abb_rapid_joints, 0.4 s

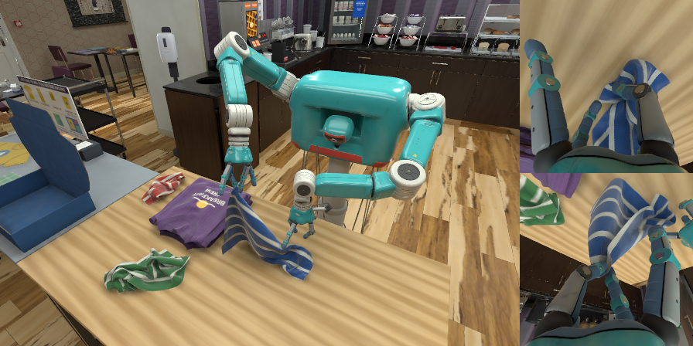R joints 123 45 -128 91 -58 36 146, 570 -161 1094, 35 17 -92, 7 98 21, 0, tips 0 -7 125, 75 0 122, 0 5 127, -75 0 122. L joints 68 14 -69 74 -112 87 150, 453 5 879, 0 0 -100, 19 98 0, 26, tips 0 20 123, 92 0 112, 0 -19 123, -96 0 108. Torso joints 507. Base. Camera 1112 250 1590, -71 -44 -55, -51 86 -2
T_ROB_R: MoveAbsJ [123.2,45.4,-128.4,91.3,-58.0,36.5,146.5], vmax, fine, tool0;
T_ROB_R: g_MoveTo 0.0;
T_ROB_R: Set_thumb [0.0,-7.4,125.2];
T_ROB_R: Set_index [75.1,0.0,122.2];
T_ROB_R: Set_middle [0.0,4.7,127.3];
T_ROB_R: Set_ring [-75.4,0.0,122.0];
T_ROB_L: MoveAbsJ [68.1,13.9,-69.4,74.0,-112.5,86.8,149.7], vmax, fine, tool0;
T_ROB_L: g_MoveTo 25.9;
T_ROB_L: Set_thumb [0.0,19.9,123.3];
T_ROB_L: Set_index [92.1,0.0,112.1];
T_ROB_L: Set_middle [0.0,-19.4,122.8];
T_ROB_L: Set_ring [-96.1,0.0,108.4];
Set_torso [507.2];
Set_base [0.0,0.0,0.0];

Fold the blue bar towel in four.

T_ROB_R: Set_thumb [0.0,20.5,104.1];
T_ROB_R: Set_index [75.8,0.0,121.7];
T_ROB_R: Set_middle [0.0,-38.9,91.4];
T_ROB_R: Set_ring [-75.8,0.0,121.9];
T_ROB_L: MoveAbsJ [69.0,5.9,-69.1,58.4,-113.5,82.9,151.0], vmax, fine, tool0;
T_ROB_L: g_MoveTo 26.1;
T_ROB_L: Set_thumb [0.0,20.0,122.8];
T_ROB_L: Set_index [96.0,0.0,108.2];
T_ROB_L: Set_middle [0.0,-19.7,123.0];
T_ROB_L: Set_ring [-96.2,0.0,108.3];
